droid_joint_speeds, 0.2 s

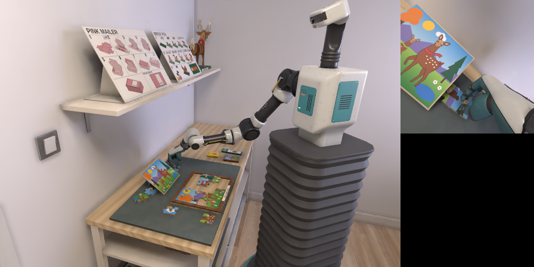R joints 16 27 63 11 -46 25, 495 -511 37, 1 -2 -100, 87 -50 2, 4, tips 15 35 124, 24 53 126, 6 55 125, -10 42 59, -21 40 54. Torso joints 431. Base. Camera 784 775 742, -31 -88 -36, -95 32 1

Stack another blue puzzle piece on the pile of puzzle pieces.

[0.00, 0.00, 0.00, 0.00, 0.00, 0.00, 0.89, -0.005, -0.023, 0.000, 0.002, 0.022, -0.001, 0.000, 0.021, 0.003, 0.000, 0.000, 0.000, 0.000, 0.000, 0.000, 0.000, 0.000, 0.000, 0.00]
